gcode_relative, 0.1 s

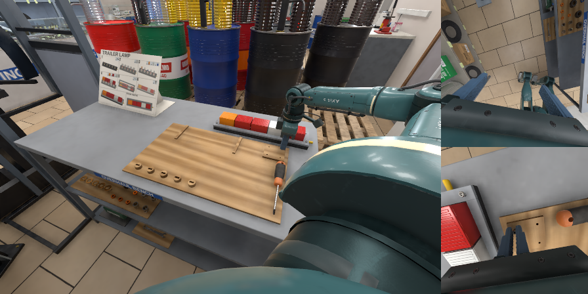R 336 -584 40, 0 -1 -100, -49 87 -1, 8. L 401 361 356, 0 -1 -100, 0 -100 1, 110. Base. Head -40 40. Camera 94 -55 476, 58 -49 -65, -64 -77 0

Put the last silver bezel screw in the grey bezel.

T1 G91 G1 X-0.5 Y-2.4 Z14.8 A0.0 B0.0 C0.0 S0.0
